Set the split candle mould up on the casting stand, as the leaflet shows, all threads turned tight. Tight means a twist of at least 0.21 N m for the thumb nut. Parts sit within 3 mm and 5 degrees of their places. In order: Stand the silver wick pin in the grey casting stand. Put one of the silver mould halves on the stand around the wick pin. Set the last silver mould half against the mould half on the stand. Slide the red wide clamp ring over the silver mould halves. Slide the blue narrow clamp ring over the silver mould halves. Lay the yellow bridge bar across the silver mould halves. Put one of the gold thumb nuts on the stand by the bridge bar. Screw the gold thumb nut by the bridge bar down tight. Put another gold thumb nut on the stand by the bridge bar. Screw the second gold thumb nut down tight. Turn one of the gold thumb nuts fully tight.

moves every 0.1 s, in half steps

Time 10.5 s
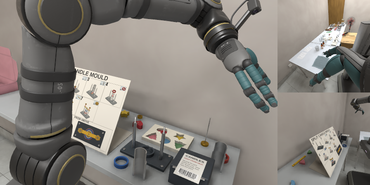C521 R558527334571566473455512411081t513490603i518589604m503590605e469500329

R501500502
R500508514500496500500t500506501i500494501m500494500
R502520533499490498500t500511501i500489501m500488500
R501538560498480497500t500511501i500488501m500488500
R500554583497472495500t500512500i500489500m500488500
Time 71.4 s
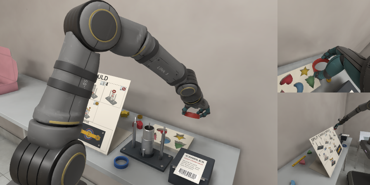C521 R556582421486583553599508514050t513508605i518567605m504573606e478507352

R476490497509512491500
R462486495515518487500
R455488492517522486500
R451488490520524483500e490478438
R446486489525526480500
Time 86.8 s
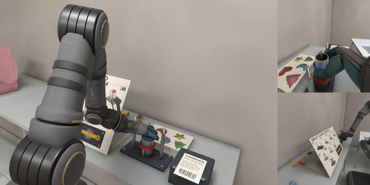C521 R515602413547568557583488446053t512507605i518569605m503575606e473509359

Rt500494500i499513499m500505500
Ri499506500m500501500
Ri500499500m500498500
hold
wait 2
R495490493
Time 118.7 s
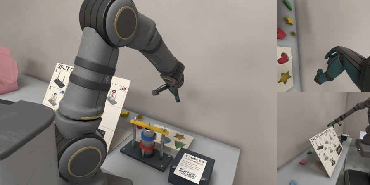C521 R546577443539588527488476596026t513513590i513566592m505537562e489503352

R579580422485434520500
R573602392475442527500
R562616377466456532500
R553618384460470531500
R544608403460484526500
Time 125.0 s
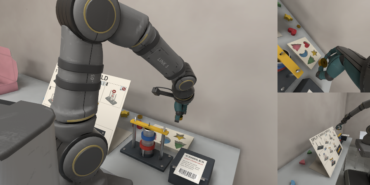C521 R540584410500600499548501588013t514522591i515555592m505538553e477500343

R434490476500546503500
R440506474500544500500
R459524480500536500500
R477534489500526500500
R493530497
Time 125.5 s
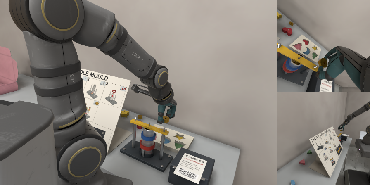C521 R529586405500600499571500570013t514522591i515555592m505538553e464500337

hold
hold
hold
hold
R502504499498502501500
R503508498
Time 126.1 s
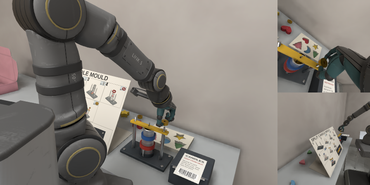C521 R529588405499600499573501568013t514522591i515555592m505538553e465500338

R503512498
R504512499498500501500
R503510500
hold
R501502502
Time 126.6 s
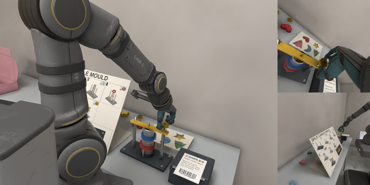C521 R529590405499600498573502568013t514522591i515555592m505538553e466500339

R501502502
hold
R500502500
hold
R502502499
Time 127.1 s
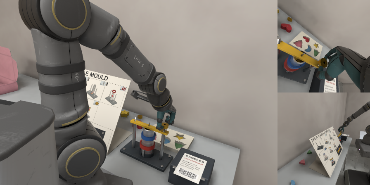C521 R529591405499600498573502568013t514522591i515555592m505538553e467500339

hold
R501504502
hold
hold
hold
R503504500
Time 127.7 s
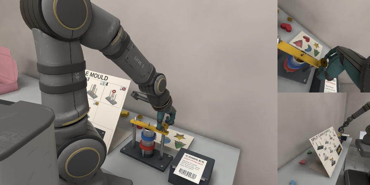C521 R529591405499600498573502568013t514522591i515555592m505538553e467500339

R503508500
R500512500
R500512500502500499500
hold
hold
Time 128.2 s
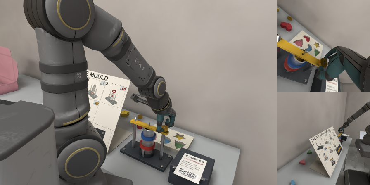C521 R529593404499600499574501568013t514522591i515556592m505538553e468500340

hold
Rt501506498i501492497
Rt500502499i500497499
Rt500499500i500501500
Rt500498500i500501500
Rt499498500i500501500
Rt499497500i500502500
Rt499495500i499506499m500500501
Rm500499504
Rt500498500m500500505
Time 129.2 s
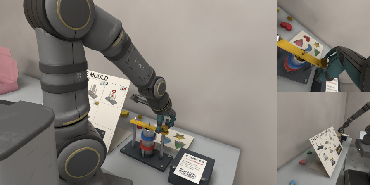C521 R529593404499600499574501568022t513516591i514562591m505537554e468500340

Ri500501500m500500505
Rt500501500m500500505
Rm500499504
hold
hold
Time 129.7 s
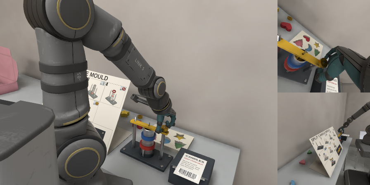C521 R529593404499600499574501568021t513516591i514563591m505536562e468500340

R526502499m500500501
R545502498502500499500
R530504508
R497502524
R469502539
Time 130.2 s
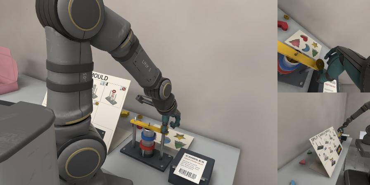C521 R533594406500600499573501568022t508515591i514563591m505537562e472500342

R460500543
R449498521
R449498490t511505498
R474502457
R506500449500500500500t501501499
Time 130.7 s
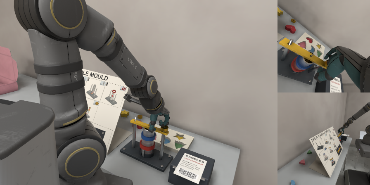C521 R524594405500600500573500568021t515517590i514563591m505537562e465500339

R531500454t499500500
R542502458t498499501
R550502484i499494499
R554500521i499493499
R530500545i500497500
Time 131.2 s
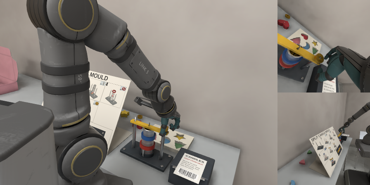C521 R534594402500600500573500568021t513516591i514562591m505537562e470500338

R495500548i500500501
R469500546i500501500
R461498545
R451498520t507502499
R450498489t508505498
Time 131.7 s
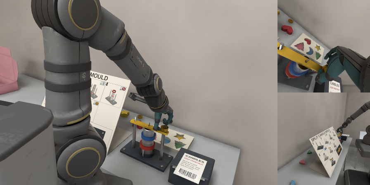C521 R527594409500600499573500568022t513515591i514562591m505537562e471500342

R474502457
R507500451t501501499
R532500455t499500500
R540502457
R549502483
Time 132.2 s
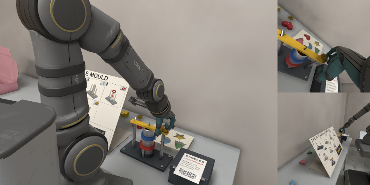C521 R529594400500600500573500568022t514517590i514566592m505537562e467500336

R554500521i500494499
R532500546t500499500i500498500
R498500548
R469500546i500501500
R458498545t503501500
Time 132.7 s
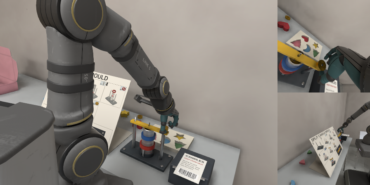C521 R531594407500600499573501568024t506513591i514562591m505537562e473500341

R449498521
R450498489t508504499
R474502457
R507500451t501501500
R532500455t499500500
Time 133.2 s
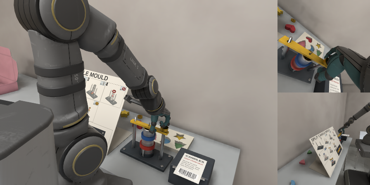C521 R525594404501600500573500568022t515516591i514566592m505537562e467500336

R543502457i499498500
R549500483i499494500
R554500521i500494499
R531500547i500498500
R498502548
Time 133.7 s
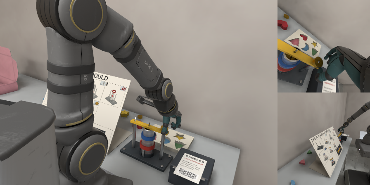C521 R534594405500600499573501568021t513515591i514562592m505537562e473500339

R471500545i500501500
R458498545
R449498521
R449498490t508504498
R474502457
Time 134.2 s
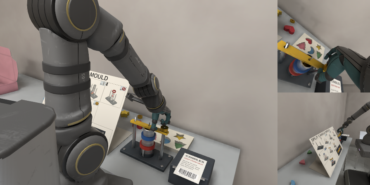C521 R524594407500600499573500568021t514516590i514563591m505537562e470500339

R507500451t501501500
R532500455
R542502458t499500501
R549502483i499494499
R554500521i500494499
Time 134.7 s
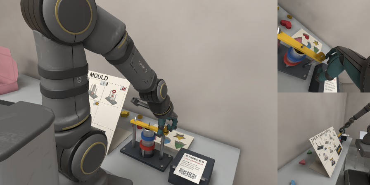C521 R531594400500600500573500568021t514516591i513563591m505537562e470500334

R532500546i500498500
R498500548
R469500546i500501500
R458498545
R449498521t507502499
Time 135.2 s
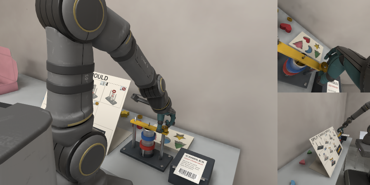C521 R529594409500600500573500568024t510513592i514563591m505537562e473500340

R450500489t508504498
R474502457
R507500451t501501500
R532500455t499500500
R538502453
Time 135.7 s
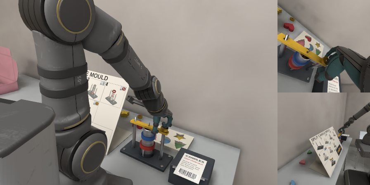C521 R527594402500600500573500568023t514517590i514568592m505537562e469500334

R525500460i499494499
R512500479i500493499
Ri500497500
Ri500500501
Ri500501500
R505500504
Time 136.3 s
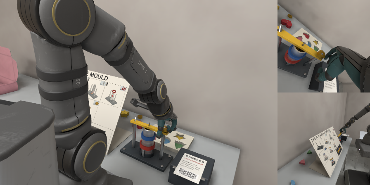C521 R529594398500600500573500568020t514516590i514562592m505537562e470500332

R526500523
R545500542
R529500551
R496500550
R469498546
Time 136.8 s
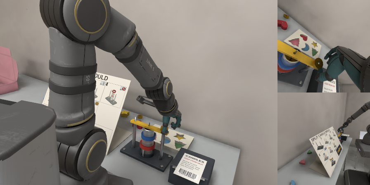C521 R534594405500600499573501568021t511516590i514562591m505537562e474500339

R459498546
R449498521
R448498493t509504499
R475502459t505502499
R507498451t501501500
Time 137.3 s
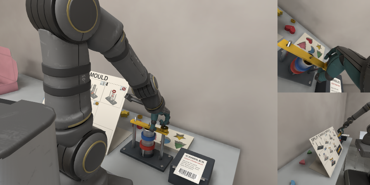C521 R524594406500600500573500568021t515516590i514562591m505537562e470500335

R531500454t499500500
R540502457
R549502483i499494499
R554500521i500494499
R531500547i500498500
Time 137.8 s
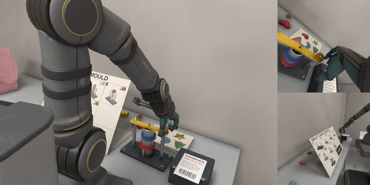C521 R532594401500600500573500568021t514516590i514562591m505537562e473500335

R498500548i500501500
R471498545i500501500
R461498545
R450498523
R450500491t509504498e479502456
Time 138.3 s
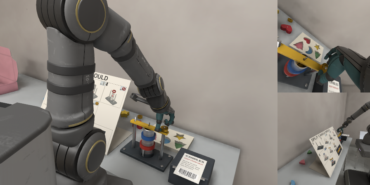C521 R528594409500600500573500568023t512514591i514563591m505537562e474500339

R474502457e482502447
R506500449t501500500e494502457
R532500455t499500500
R542502456
R550500484i499494499
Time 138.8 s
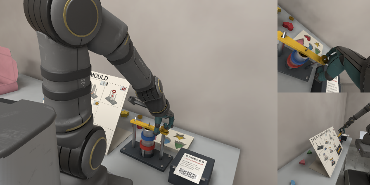C521 R528594401500600500573500568023t514516590i514567592m505537562e472500331

R552500522i500494499
R531500547i500498500
R498500548
R471500545i500501500
R464498550i500501500
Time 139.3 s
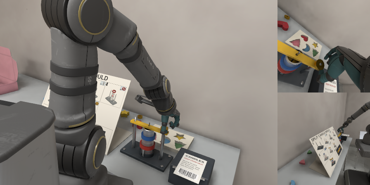C521 R532594406500600499573501568022t508515591i514562591m505537562e476500338

R474498546t506501500
Rt508504499
R501502512t504504498
Rt501501499
Rt499500500
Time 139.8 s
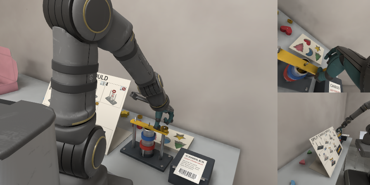C521 R529594411500600499573500568020t515517590i514563591m505537562e475500341

R499500498
R487500489
R479498478
R493498466
R514500461
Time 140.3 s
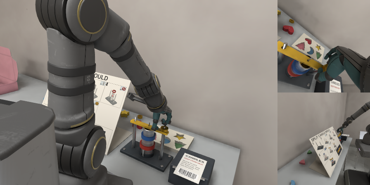C521 R526594408500600500573500568021t514516590i514563591m505537562e474500336

R531502464
R534500471
R532500480
R531500488
R524500500
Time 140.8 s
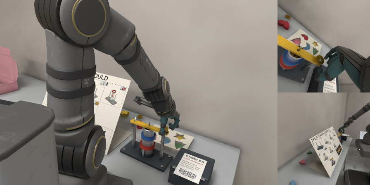C521 R533594402500600500573500568021t514516590i514563591m505537562e475500334

R517500510
R503500515
R493500517
R486500518
R484500516
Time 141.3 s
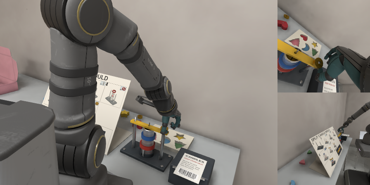C521 R533594404500600499573500568021t512516590i514563591m505537562e476500337

R489498513
hold
Rt504500500
R499500508t505500500
hold
